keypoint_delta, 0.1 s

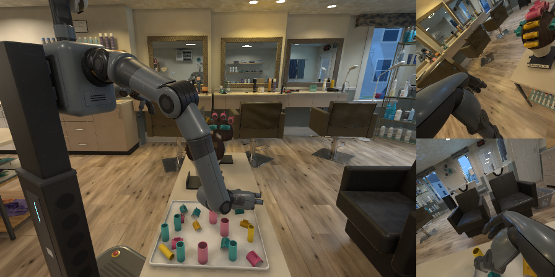R 164 477 715, 32 50 80, 93 0 -37, 49, tips 17 14 123, 27 79 124, 6 79 125, -13 40 67. L -394 235 1266, 0 100 0, -51 0 -86, 96, tips 17 13 122, 29 -106 123, 6 -107 125, -18 -107 121. Base. Camera 568, 0 30 95, 100 1 0

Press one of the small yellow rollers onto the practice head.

R502508503501500500508500494t500500500i500500500m500500500r500500500 L500500500 B500500500
